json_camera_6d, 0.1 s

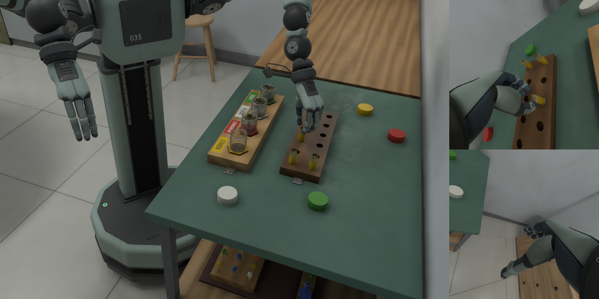R -271 -57 776, -3 79 61, 48 55 -68, 81, tips 13 -10 103, 18 89 104, 3 90 105, -11 90 102. L 210 -64 1061, -3 79 61, -40 -57 72, 23, tips 12 -21 105, 20 -56 106, 5 -57 106, -9 -34 55. Base. Camera 667, 3 -79 -61
{"right": {"position": [-0.271, -0.057, 0.776], "rotation": [0.874, -0.278, 0.398, 0.485, 0.545, -0.684], "gripper": 0.081, "thumb": [0.013, -0.010, 0.103], "index": [0.018, 0.089, 0.104], "middle": [0.003, 0.090, 0.105], "ring": [-0.011, 0.090, 0.102]}, "left": {"position": [0.210, -0.064, 1.061], "rotation": [-0.916, 0.224, -0.332, -0.399, -0.572, 0.717], "gripper": 0.023, "thumb": [0.012, -0.021, 0.105], "index": [0.020, -0.056, 0.106], "middle": [0.005, -0.057, 0.106], "ring": [-0.009, -0.034, 0.055]}, "base": [0.000, 0.000, 0.000]}

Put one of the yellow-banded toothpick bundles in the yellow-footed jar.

{"right": {"position": [-0.271, -0.057, 0.776], "rotation": [0.874, -0.279, 0.397, 0.485, 0.546, -0.683], "gripper": 0.081, "thumb": [0.013, -0.010, 0.103], "index": [0.018, 0.089, 0.104], "middle": [0.003, 0.090, 0.105], "ring": [-0.011, 0.090, 0.102]}, "left": {"position": [0.210, -0.060, 1.065], "rotation": [-0.916, 0.224, -0.332, -0.399, -0.571, 0.717], "gripper": 0.013, "thumb": [0.012, -0.025, 0.105], "index": [0.020, -0.050, 0.106], "middle": [0.005, -0.051, 0.106], "ring": [-0.009, -0.034, 0.055]}, "base": [0.000, 0.000, 0.000]}
